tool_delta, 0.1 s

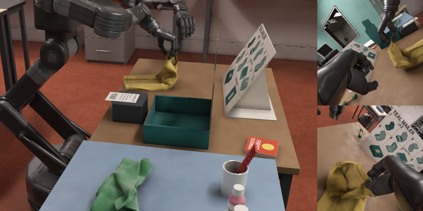R 58 565 1711, 11 99 0, 99 -11 7, 0, tips 14 41 123, 21 53 125, 4 53 124, -13 49 122, -28 51 109. L 131 537 1917, 9 87 -49, -16 50 85, 30, tips 15 -24 125, 21 -69 125, 4 -69 125, -12 -69 121, -27 -72 110. Base. Camera 1468, 1 43 90, 100 -3 0

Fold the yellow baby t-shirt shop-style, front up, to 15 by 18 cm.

R500479495493500500500t501507498i500495498m500500500r500500500l500501500 L500500500t500501500i500500500m500501500r500500500l499501500 B500500500
